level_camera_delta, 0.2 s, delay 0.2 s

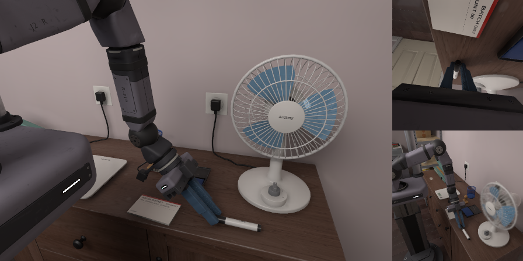R 39 435 450, 62 75 -21, 32 0 95, 19. Camera 452, -1 40 92, 100 1 0

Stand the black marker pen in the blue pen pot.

R500489501499499500493
